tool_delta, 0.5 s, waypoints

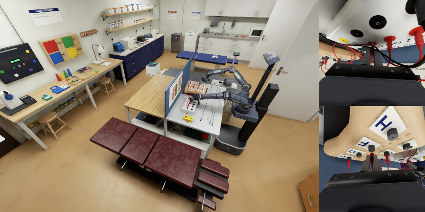R 659 1145 1929, -66 72 -23, 33 0 -94, 10. L 447 1175 1529, -30 71 63, -91 0 -42, 10. Base. Camera 1270, -1 64 77, 100 2 0

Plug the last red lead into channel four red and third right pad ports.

R502501501500501500490 L498500499500501500490 B500500500
